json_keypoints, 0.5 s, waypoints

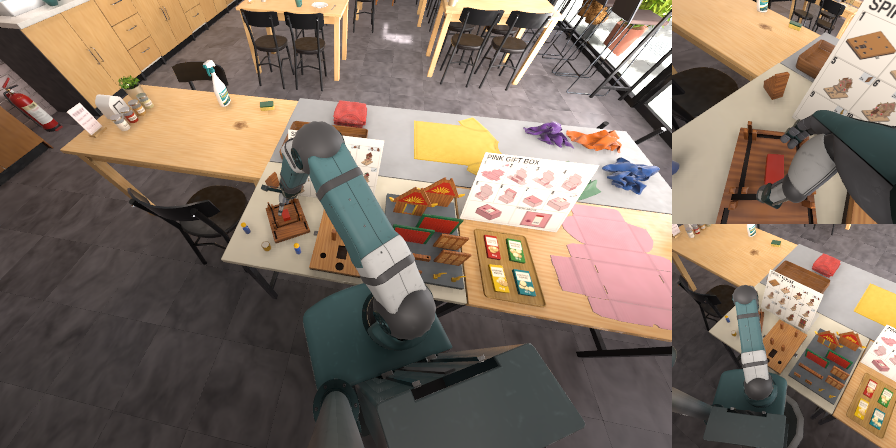R 628 204 77, -14 41 -90, 90 -33 -29, 71, tips 16 4 124, 21 90 125, 4 90 125. Base. Head -17 58. Camera 6 153 864, 51 -15 -85, -29 -96 0
{"arm": {"points": [645.1, 155.4, 185.3, 587.0, 219.2, 90.2, 668.8, 189.1, 63.7], "thumb": [15.6, 3.9, 124.0], "index": [21.1, 89.8, 125.1], "middle": [4.3, 90.2, 125.2]}, "base": [0.0, 0.0, 0.000], "head": [-0.296, 1.012]}

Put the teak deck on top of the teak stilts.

{"arm": {"points": [628.3, 184.2, 187.7, 581.5, 200.3, 69.3, 672.0, 208.6, 69.6], "thumb": [15.5, 4.0, 124.0], "index": [21.1, 89.5, 125.2], "middle": [4.3, 90.0, 125.2]}}
